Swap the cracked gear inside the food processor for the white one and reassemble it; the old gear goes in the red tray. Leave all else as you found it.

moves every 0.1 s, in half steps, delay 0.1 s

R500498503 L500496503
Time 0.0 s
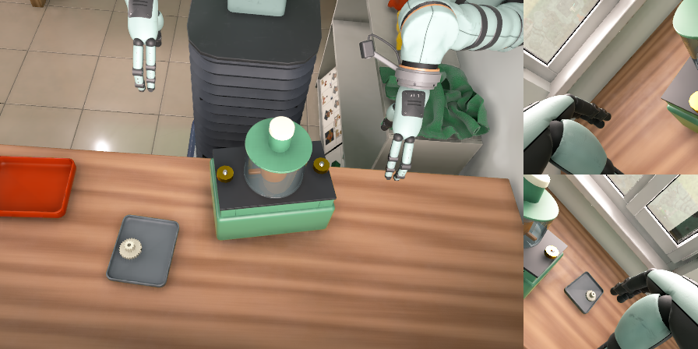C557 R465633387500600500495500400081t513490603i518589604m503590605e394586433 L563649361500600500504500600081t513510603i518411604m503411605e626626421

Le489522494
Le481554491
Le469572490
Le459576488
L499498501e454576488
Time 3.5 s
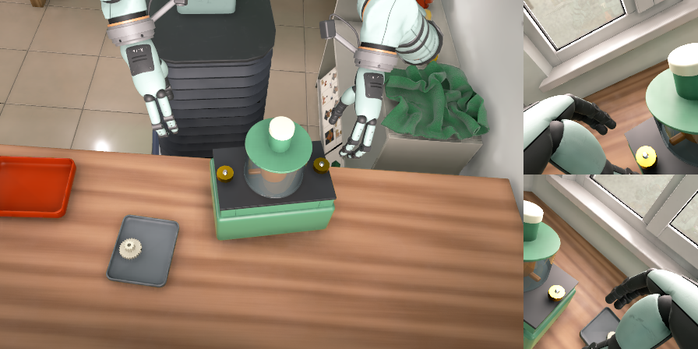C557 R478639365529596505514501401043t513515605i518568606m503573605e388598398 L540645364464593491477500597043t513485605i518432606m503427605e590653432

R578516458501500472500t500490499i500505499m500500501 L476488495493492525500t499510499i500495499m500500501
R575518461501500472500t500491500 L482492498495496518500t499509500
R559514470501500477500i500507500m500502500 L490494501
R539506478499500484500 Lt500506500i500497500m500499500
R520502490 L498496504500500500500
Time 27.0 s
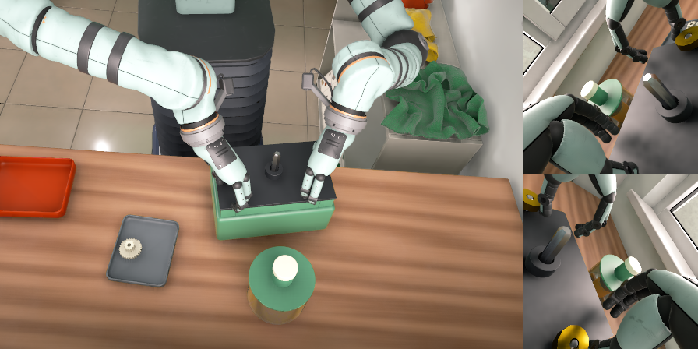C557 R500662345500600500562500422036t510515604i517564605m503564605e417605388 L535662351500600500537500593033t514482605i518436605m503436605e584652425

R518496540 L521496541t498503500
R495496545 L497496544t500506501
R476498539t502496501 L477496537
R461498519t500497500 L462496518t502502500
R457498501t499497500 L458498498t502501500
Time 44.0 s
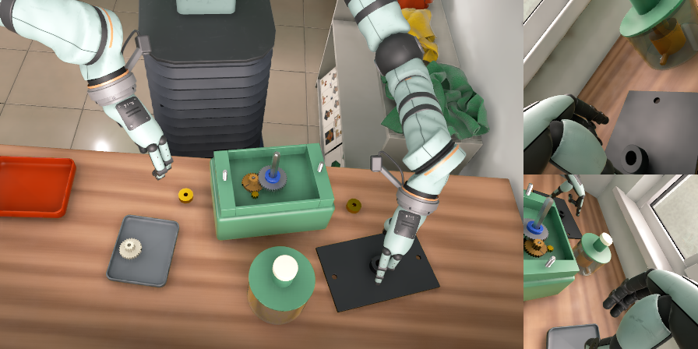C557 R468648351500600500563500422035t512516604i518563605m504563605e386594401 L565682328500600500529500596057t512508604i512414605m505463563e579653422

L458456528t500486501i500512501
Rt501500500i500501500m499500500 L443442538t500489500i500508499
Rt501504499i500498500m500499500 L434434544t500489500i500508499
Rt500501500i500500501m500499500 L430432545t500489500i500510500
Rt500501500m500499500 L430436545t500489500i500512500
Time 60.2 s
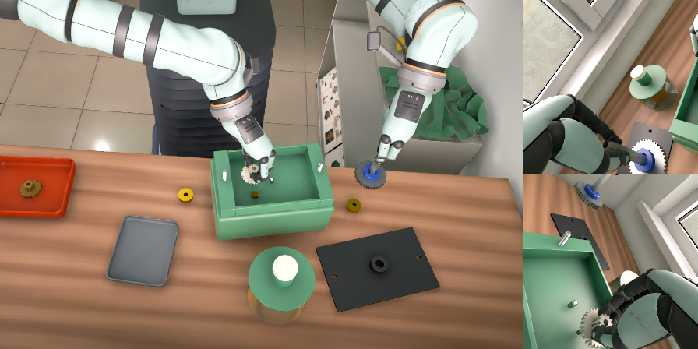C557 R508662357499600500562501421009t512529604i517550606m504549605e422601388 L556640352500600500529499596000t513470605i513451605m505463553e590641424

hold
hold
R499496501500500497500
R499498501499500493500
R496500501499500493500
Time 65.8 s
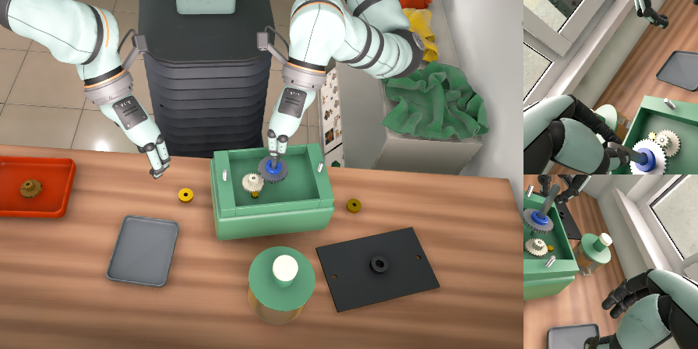C557 R467648351501600500563499422034t513516605i518563605m503563605e385593401 L517649358501600499529500596000t513470605i513451605m505463553e575645415

L497498503496500493500
L498502504
L500506503
L501508501
L501508501
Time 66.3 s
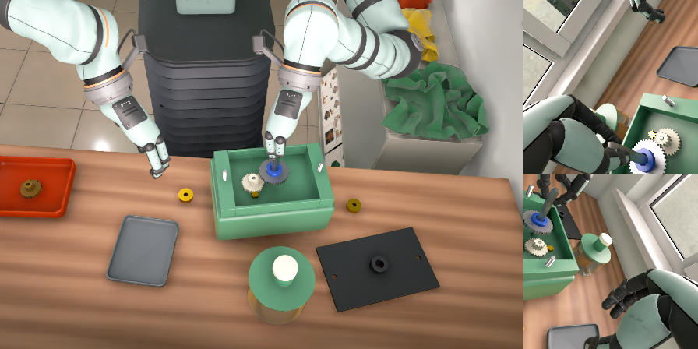C557 R467648351501600500563499422034t513516605i518563605m503563605e385593401 L516651358504600498529501596000t513470605i513451605m505463553e575646415

L500506503
L498506504
L500506503
L500506503
L500508503
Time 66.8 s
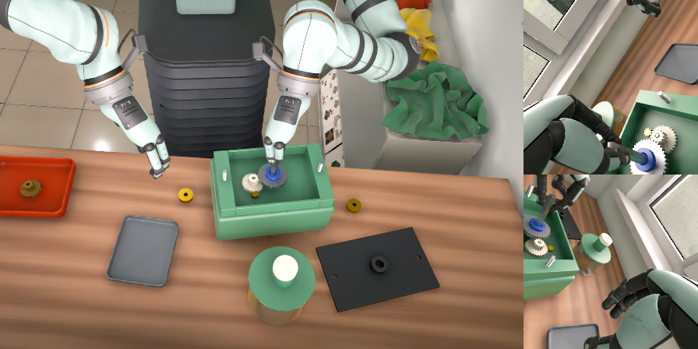C557 R467648351501600500563499422034t513516605i518563605m503563605e385593401 L516654358504600498529501596000t513470605i513451605m505463553e575648416

L500508503
L500504503
hold
hold
L500498503t502487495i502511496m500499499
Lt502492498i501504499m500500503
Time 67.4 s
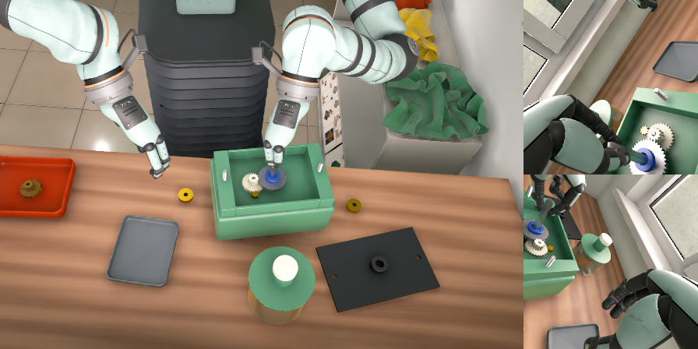C557 R467648351501600500563499422034t513516605i518563605m503563605e385593401 L516656358504600498529501596000t513470605i513451605m505463553e575649417

Lt501508502i500488503m499501519
Lt499527502i502471502m498487542
R501498501 Lt499532501i503466499m498460547
Lt499533497i504473496m499447532
Li503485496m500458511
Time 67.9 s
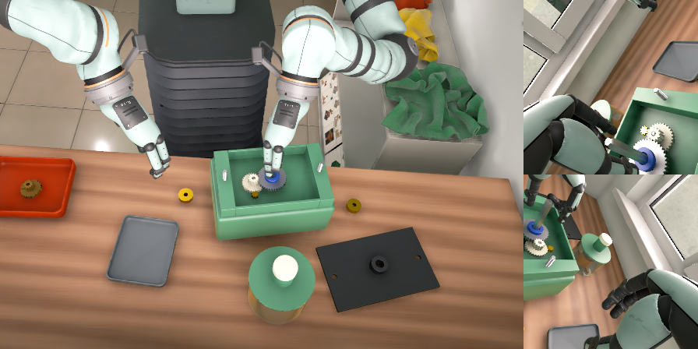C557 R467648351501600500563499422034t513516605i518563605m503563605e385593401 L516656358504600498529501596051t513495607i515421607m503442601e575650417

Lm500482501
Li501497499m500493499
L503494503
L501480501m500498500
L500466503e493484490
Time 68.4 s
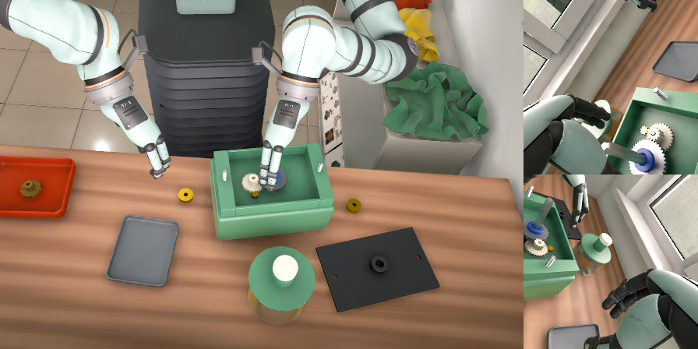C557 R467648351501600500563499422034t513516605i518563605m503563605e385593401 L516655358504600498529501596081t513510603i518411604m503411605e575648417

L500454503e495476486
L506450500t500493501i500507501m500503500e501470486
L528474486t500487501i500513501m500509500
L554502470501500501500t500485501i500515501m500512500
L570528461t500487500i500513500m500512500
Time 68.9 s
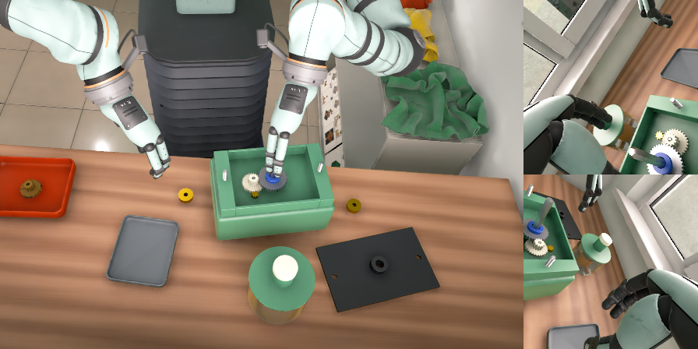C557 R467648351501600500563499422034t513516605i518563605m503563605e385593401 L520647356504600498529501596071t513502604i518420605m503416605e577644416

L577546457500498503500t500488500i500513500m500512500
L577552457t500488500i500511500m500512500
L577552457499500501500t500493500i500505500m500512500
L577552457500500500500t500496500i500503500m500505500
L574554457500500500500t500501500i500501500m500500499e498520510
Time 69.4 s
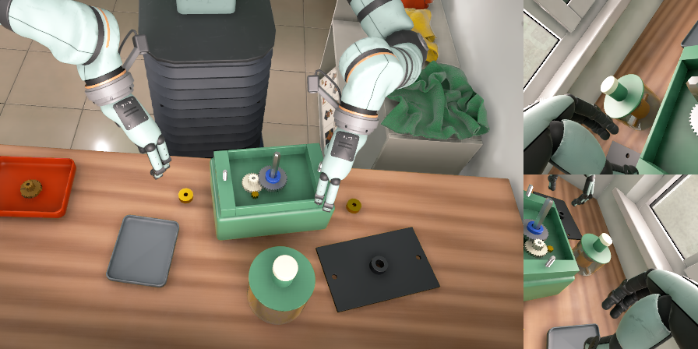C557 R467648351501600500563499422034t513516605i518563605m503563605e385593401 L541660343501600499529501596038t513486605i518436605m504435605e581651422

L573556458t500496500i500504500m500500499
L573560458499500501500t500499500i500501500m500503500
R500496503 L571558457500498500500t500497500i500502500m500501501
L567556461500498500500t500501500i500499500m500502501
L548548473t500501500m500501500
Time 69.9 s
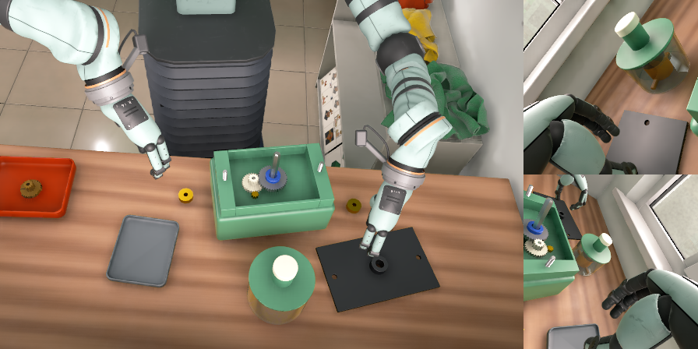C557 R467648351501600500563499422034t513516605i518563605m503563605e385593401 L562677331500600500528500596033t513483605i518439605m504436605e580653422

L528538486t500501500
L512518495
L503502500
L499496501500500500500
hold
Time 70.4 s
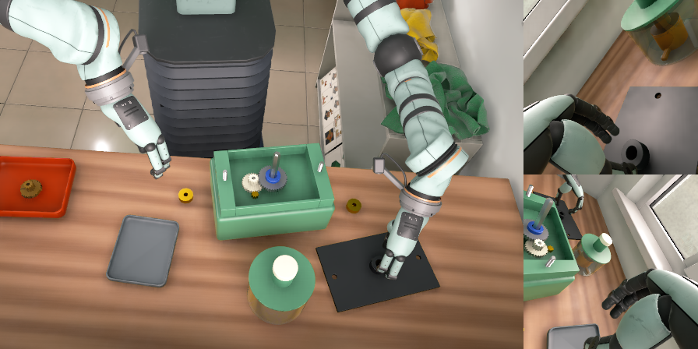C557 R467648351501600500563499422034t513516605i518563605m503563605e385593401 L568684328500600500528500596034t513484605i518438605m504437605e579653421

hold
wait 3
L497496503
hold
hold
L500496503
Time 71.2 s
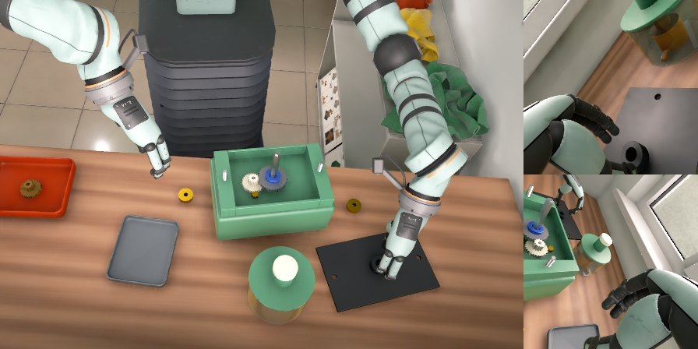C557 R467648351501600500563499422034t513516605i518563605m503563605e385593401 L567684328500600500528500596034t513484605i518438605m504437605e578653421

hold
L498504504
L497520503
L496528501
L497526503
L498518504t500495500i500505500m500505500
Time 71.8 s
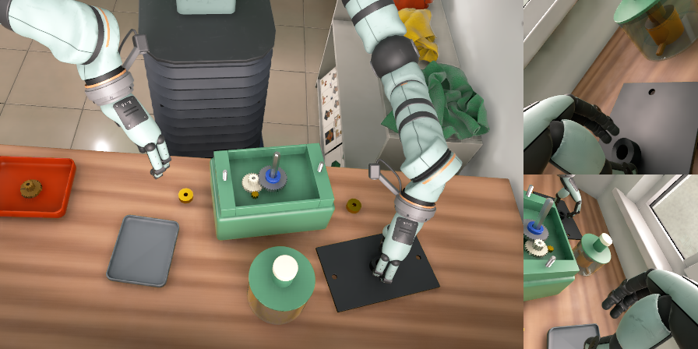C557 R467648351501600500563499422034t513516605i518563605m503563605e385593401 L567690328500600500528500596034t513484605i518438605m504437605e577655422

L498508504
L499502501t500495500i500505500m500505500
Lt500495500i500505500m500505500
L500496503t499500500i500505500m500505500
Lt500496499i500502499m500501499
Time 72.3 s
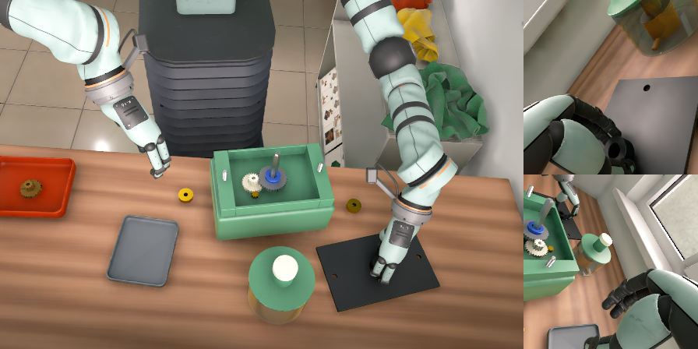C557 R467648351501600500563499422034t513516605i518563605m503563605e385593401 L566691328500600500528500596024t513480605i518444606m504443606e577655422

Lt501487496i500506498m500503498
Lt502478494i499510497m500505498
Lt502478493i499512496m500507498
Li499513496m500508497
Lm501509497
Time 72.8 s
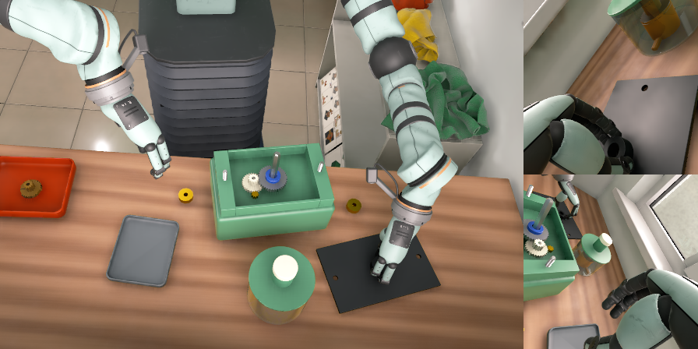C557 R467648351501600500563499422034t513516605i518563605m503563605e385593401 L567692328500600500528500596021t513477604i518445605m503443605e577656422

hold
hold
hold
L496472504
L491446508
L482422513
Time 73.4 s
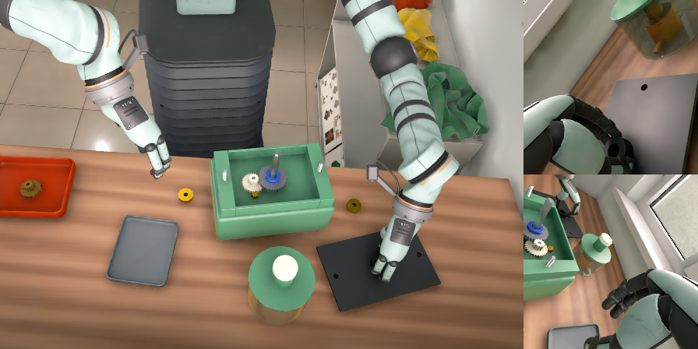C557 R467648351501600500563499422034t513516605i518563605m503563605e385593401 L566686328500600500528500596021t513478604i518445605m504443605e578654422

L474408519500502500500
L469402523
L463404525500502500500
L458410528500504500500
L449416533
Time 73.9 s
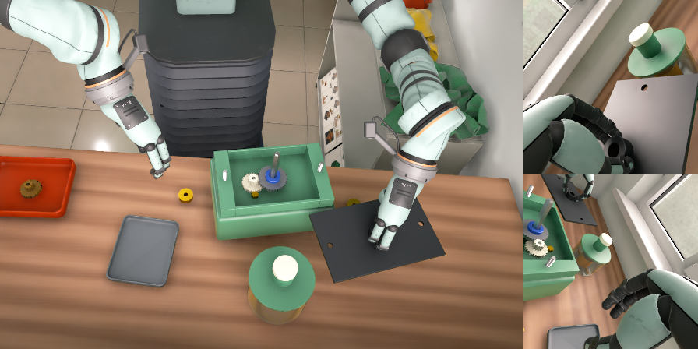C557 R467648351501600500563499422034t513516605i518563605m503563605e385593401 L557662334500600500530500595021t513477604i518445605m504443605e581648421

L442424537501504501500
L436432542501504501500
L430436545500504500500
L427444548500506500500
L421460550501506501500e484488485
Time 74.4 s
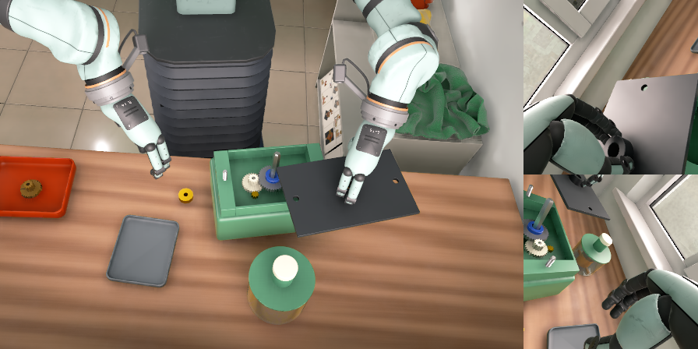C557 R467648351501600500563499422034t513516605i518563605m503563605e385593401 L539645345500600499534501594021t513477604i518445605m504443605e581642417

L418478553501504501500
L417490554501504501500
L420496551501506501500
L439504540
L461512525500504500500
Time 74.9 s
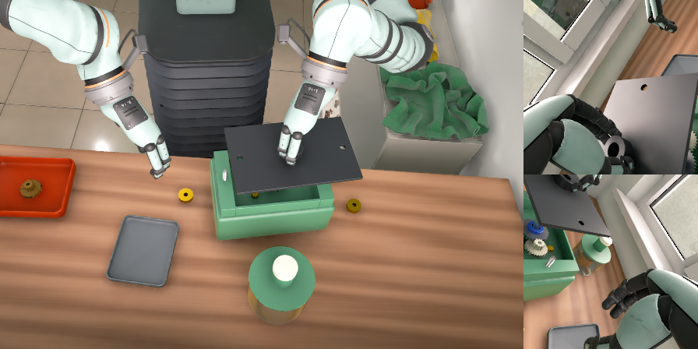C557 R467648351501600500563499422034t513516605i518563605m503563605e385593401 L519643357500600500537500593021t513477604i518445605m504443605e577641415

L481508515
hold
hold
hold
hold
L499496501500502500500
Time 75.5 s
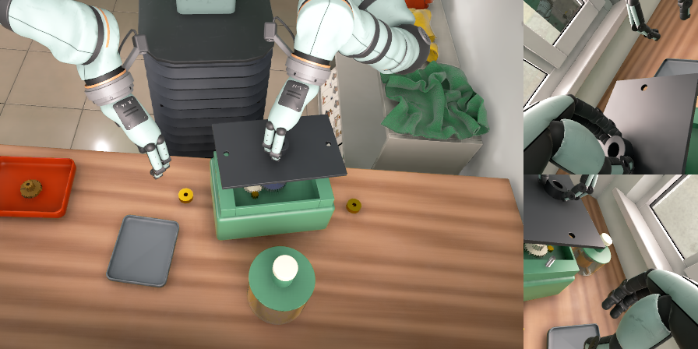C557 R467648351501600500563499422034t513516605i518563605m503563605e385593401 L516645359500600500538500592021t513477604i518445605m504443605e577642415

L496500501500506500500
L497508503e489518502
L500516503
L500526503
L500532503
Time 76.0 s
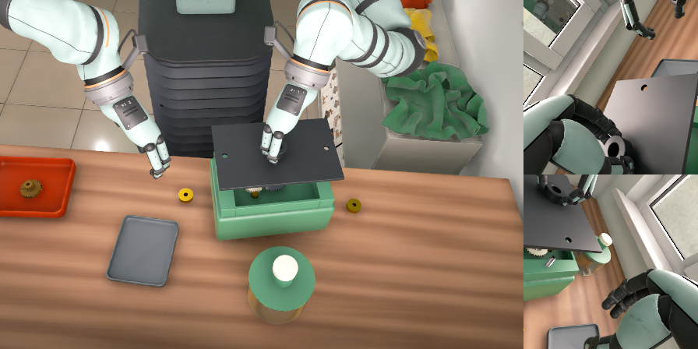C557 R467648351501600500563499422034t513516605i518563605m503563605e385593401 L516648359500600500541500591021t513477604i518445605m504443605e575646416

L500530503
L500526503
L500516503
hold
hold
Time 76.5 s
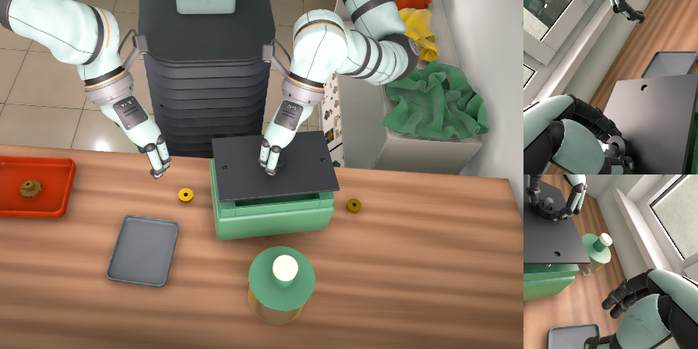C557 R467648351501600500563499422034t513516605i518563605m503563605e385593401 L516656359500600500541500591021t513477604i518445605m504443605e575651418

hold
hold
L500496503497500497500
L500498503
L500502503t500480494
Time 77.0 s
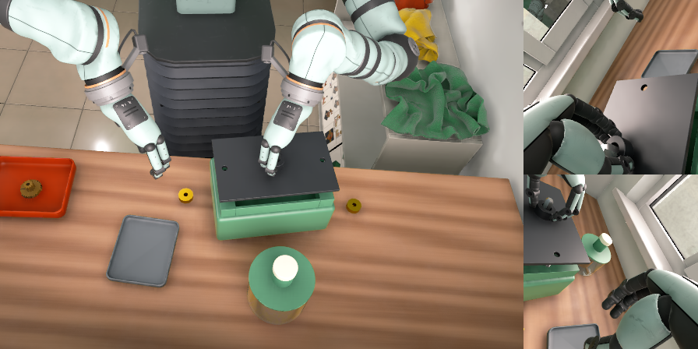C557 R467648351501600500563499422034t513516605i518563605m503563605e385593401 L516656359501600499541501591021t513477604i518445605m504443605e575651418

L500504500
hold
hold
L498498507
L500498508
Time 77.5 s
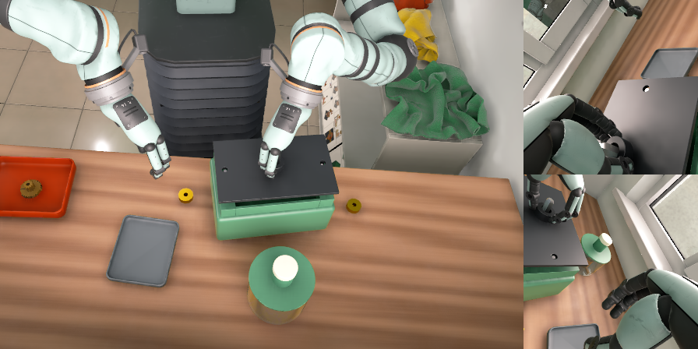C557 R467648351501600500563499422034t513516605i518563605m503563605e385593401 L515657359501600499541501591021t512478604i518445605m504443605e575651419

L501498504
L500500500
L500502500
L500506503
L500508503t502479493
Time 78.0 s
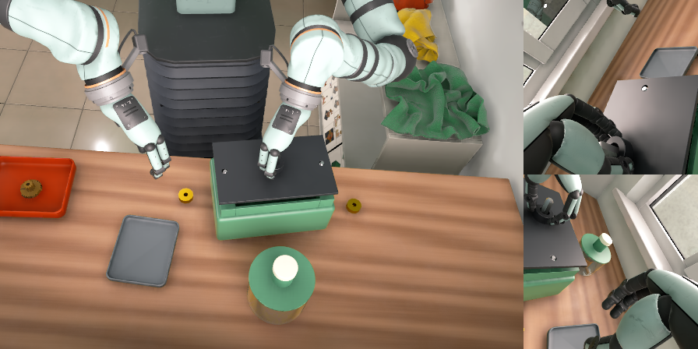C557 R467648351501600500563499422034t513516605i518563605m503563605e385593401 L516659359501600499541501591021t512478605i518445605m504443605e575652419

L501506501
L500506503
L500508503
L500508503
L500506503
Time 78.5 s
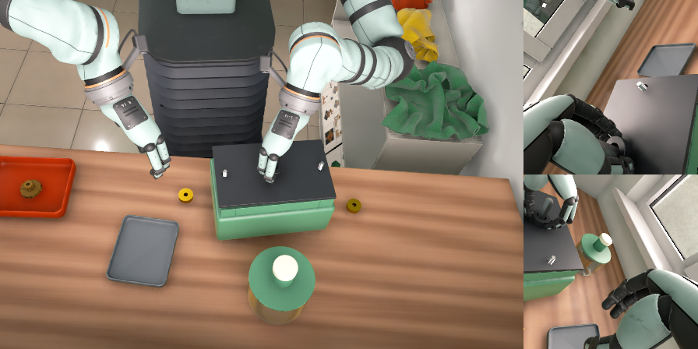C557 R467648351501600500563499422034t513516605i518563605m503563605e385593401 L516662359501600499541501591021t513478604i518445605m504443605e575654421

L500504503
hold
L500498503
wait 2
R507518510 Lt501487497i500507498m500506498
R513542515 L500494503t500498500i500501500m500501500
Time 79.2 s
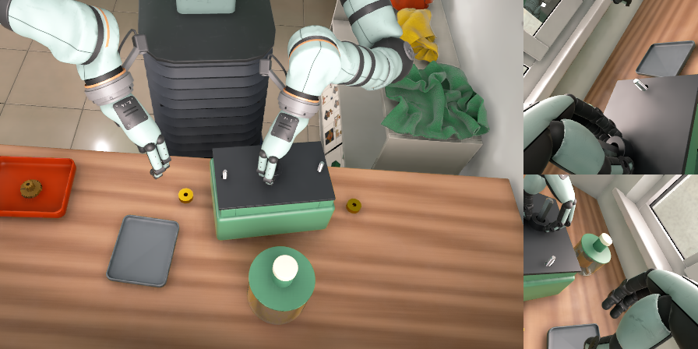C557 R467648351501600500563499422034t513516605i518563605m503563605e386594401 L516663359501600499541501591021t513478604i518445605m504443605e575655421

R520562519 L501476501t500501500i500499500m500499500e493492490
R524576524500500503500 L501452501t500501500i500498500m500498500
R526582528 L499434501t500501500i500498500m500498500
R527582530500502500500 L504428502t500504500i500495500m500496500
R526582528 L527444503t500505500i500495500
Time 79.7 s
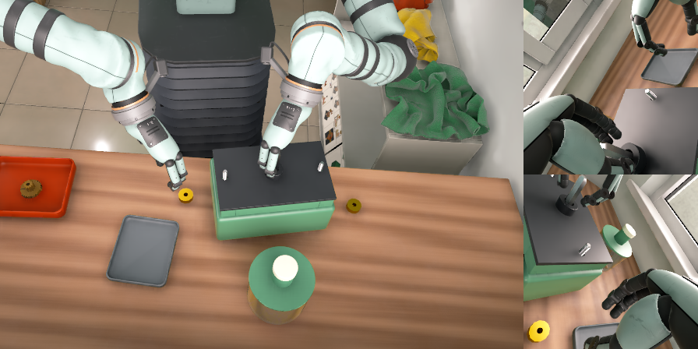C557 R473668357499600500563500422034t513516605i518563605m503563605e391604395 L516653358501600499541501591026t513480605i518443605m504441606e576647416

R524578524 L554470502500498500500e529488511
R518562516 L573502503i500498500e535514530
R511542512 L583526502501498501500e539530543
R504520507 L585538504e536534548
L582544504500496500500e530536551
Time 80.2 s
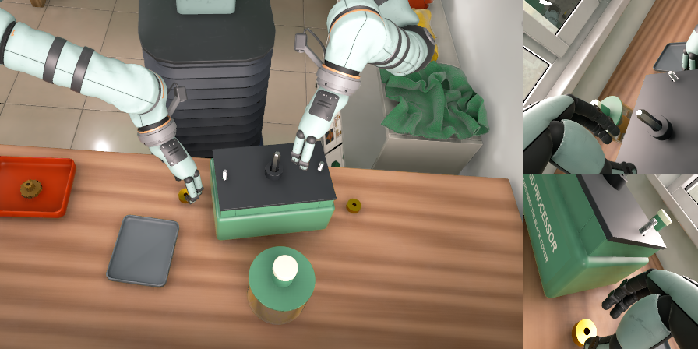C557 R478686362500600500562500422035t513516605i518563605m503563605e395614393 L533652359500600499540501592034t513484605i518438605m504438606e586650425

L579548504e523534549
L575552502501498499500e518536546
L558566501501498499500
L542578502
L534582502500498500500
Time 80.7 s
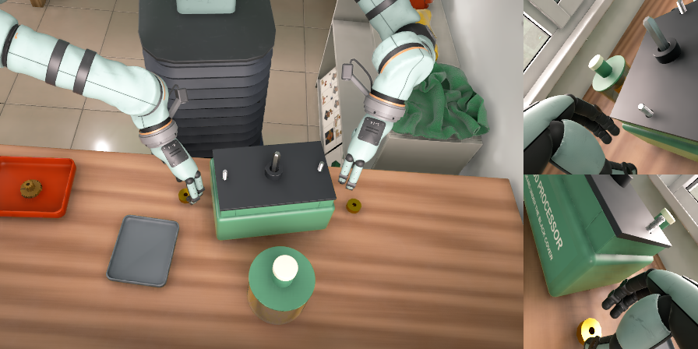C557 R478686362500600500562500422035t513516605i518563605m503563605e395614393 L552668359500600500538500593034t513484605i518438605m504438606e590661439

L527580503
L518562502
L510542502e485524513
L504520502
hold
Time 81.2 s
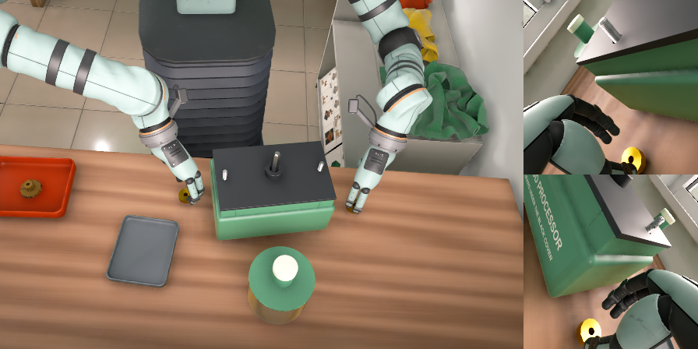C557 R478686362500600500562500422035t513516605i518563605m503563605e395614393 L558686359500600500537500593034t513484605i518438605m504438606e588668445

hold
hold
R498512504 L501510501
R497526503 L503524500
R497526503 L500526500
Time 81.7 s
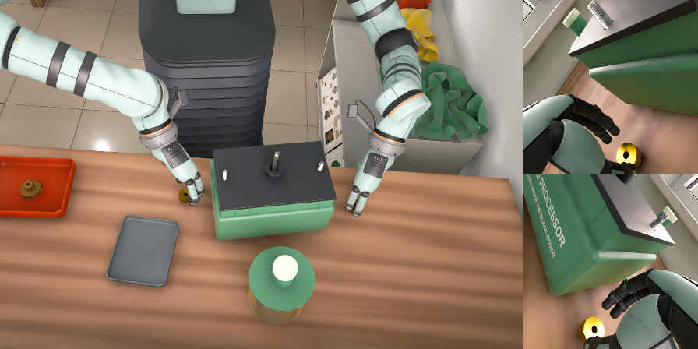C557 R478689362500600500562500422035t513516605i518563605m503563605e395616393 L559689359500600500537500593034t513484605i518438605m504438606e587669446

R499522501t500505500i500497500m500497500 L500520503499498499500t500496500i500502500m500503500
R499514501t500507500i500495500m500495500 L500512503t500493500i500505500m500506500
R500506503t500507500i500495500m500495500 L499506501
Rt500506500i500495500m500495500 Lt500494500i500505500m500506500
Rt500501500i500495500m500499500 Lt500499500i500505500m500503500
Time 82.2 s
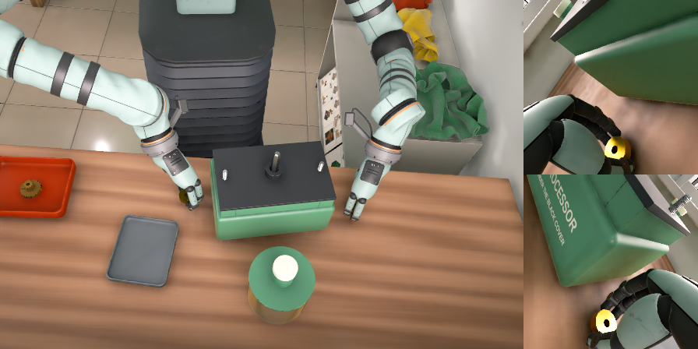C557 R478693362500600500562500422024t513522605i518558606m503558605e396619392 L559693359501600500536500593023t513479605i518443605m504443606e586671447

R497498503t500503499i499498500 Li500505500m500500499
Rt500508498i499496499m500498499 Lt500496499i500501500m500502499
R499498501t501511497i499495498m500497499 Lt501491498i499502499m500503499
Rt500509498i500496499 Lt501489497m500504499
R501482501i500495499m500497499 L497482503t501491498i499504499
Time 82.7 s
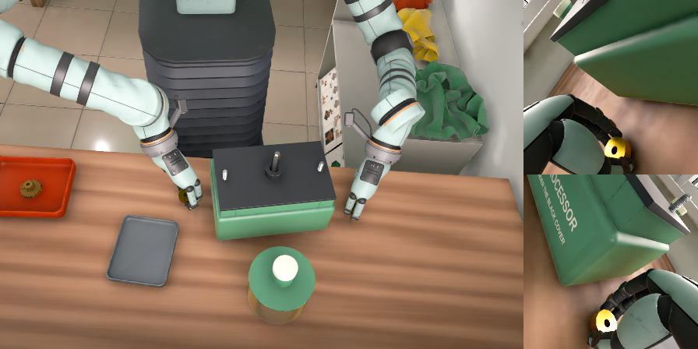C557 R477693362500600500562500422023t513523605i518557605m503558605e395619393 L559693359500600500536500593021t513478605i518444605m503443606e586671447

R501454501i500494499 L496454504m500505499
R504424502 L490426504
R510402499 L477406505t500492498
R516392496t501510497i500493498m501496499 L466396507t500491498i500505499e508456455
R524390494t501511497 L463394507t500490497i500506498e504450451
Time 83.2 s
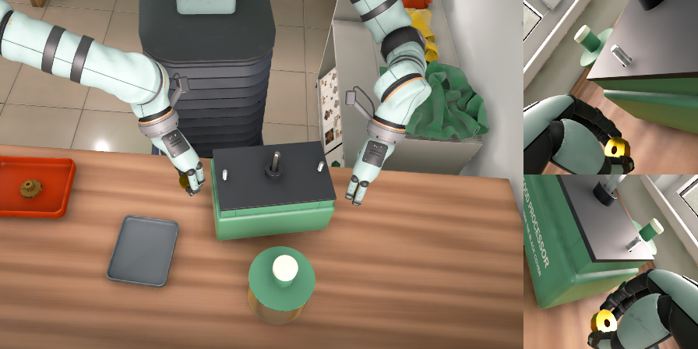C557 R480673361500600500562500422022t513523605i518557606m503558605e395606393 L554673359501600499536500593021t513477605i517444605m503444606e590663440

R539398489t501512497i499492498m500495499 L453400508501502501500t500489497i500507498m500505498e502446449
R557414483 L437412511e495448447
R565436482 L434432511i500506498e488458451
R556462484 L446458509t499489497m501505498e486472464
R537482490 L463478507e488486478
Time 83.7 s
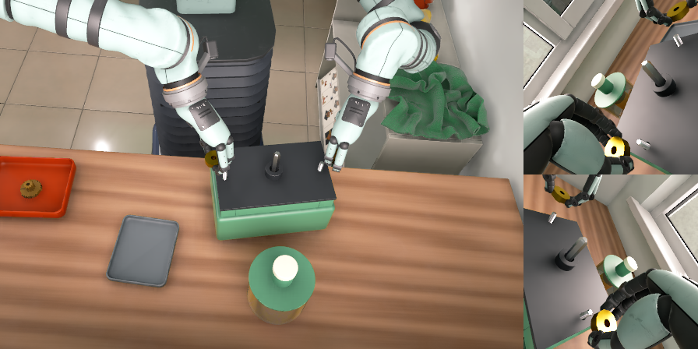C557 R494653356499600501562501422022t513523604i517557605m503557605e408595391 L539653361500600500537500593020t513477604i518445605m503444606e589650428

R516492496 L483488505e492496491
hold
hold
hold
hold
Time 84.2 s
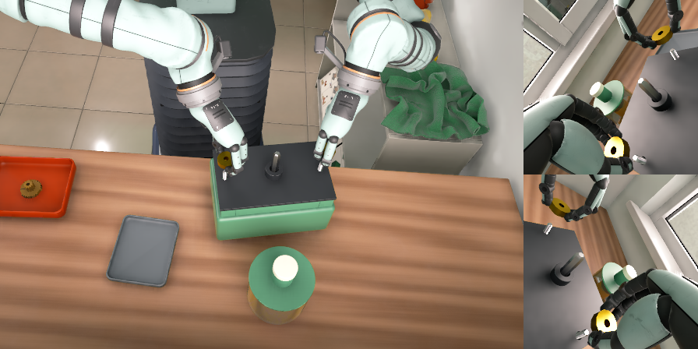C557 R496652356500600500562500422022t513523604i517557605m503557605e410595391 L537652362500600500537500593020t512477604i518445605m504443606e588650427

L499498501
R496498501
hold
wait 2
R500496503 L497498503
R501498504
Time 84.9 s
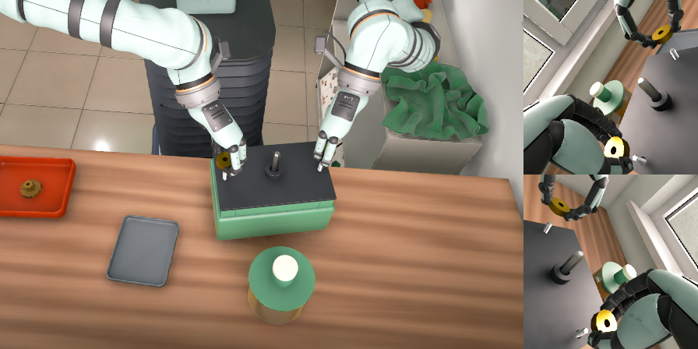C557 R496653356500600500562500422022t513523604i517557605m503557605e410595391 L537653362500600500537500593020t512477604i518445605m504443606e588650427

R500500506 L497500506t501489497m500506498
R498504504 L497504506
R497506503 L497508503
R499508501 L499508501
R499510501 L500508503
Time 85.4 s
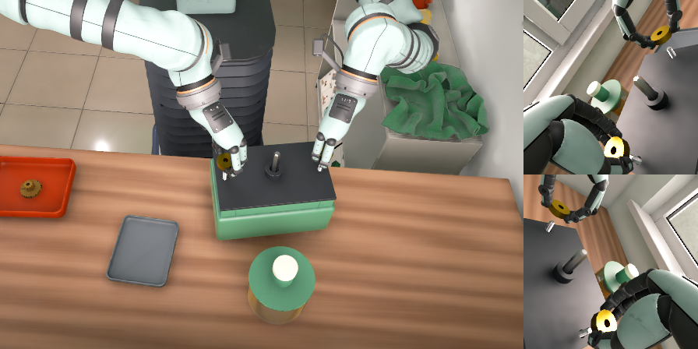C557 R496655356500600500562500422022t513523604i517557605m503557605e410596390 L537655362500600500537500593020t512477604i518445605m503444606e588651428

R497508503 L500508503
R498508504 L499508501
R500508503 L499506501
R499508501 L499506501
R499508501 L500508503
